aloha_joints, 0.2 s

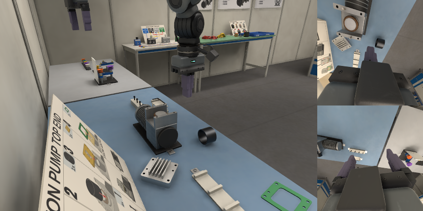R joints -28 112 19 116 -72 13 127, 385 -447 393, 0 0 -100, 0 -100 0, 94. L joints 79 19 -111 112 -71 -18 73, 333 64 196, 0 0 -100, -95 32 0, 0. Torso joints 655. Base. Camera 854 408 434, -67 -61 -42, -66 75 -3
[1.387, 0.337, -1.931, 1.951, -1.241, -0.317, 1.268, 0.00, -0.483, 1.959, 0.334, 2.029, -1.257, 0.227, 2.222, 1.00, 0.655, 0.000, 0.000, 0.000]

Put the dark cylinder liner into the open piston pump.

[1.381, 0.344, -1.929, 1.955, -1.243, -0.323, 1.297, 0.00, -0.483, 1.958, 0.334, 2.029, -1.257, 0.227, 2.222, 1.00, 0.655, 0.000, 0.000, 0.000]
